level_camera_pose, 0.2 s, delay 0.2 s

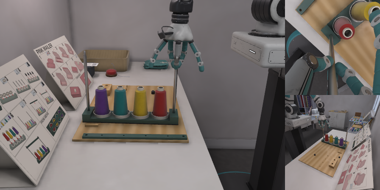R 125 235 950, -3 100 1, 12 -1 99, 6, tips 0 -11 146, 89 -29 145, 6 8 147, -7 10 146, -89 -29 145. Base. Camera 471, 0 35 94, 100 -1 0
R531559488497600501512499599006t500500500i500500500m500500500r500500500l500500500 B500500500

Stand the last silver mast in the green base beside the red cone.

R531563487497600501512499599000t500521486m489484488r512486488
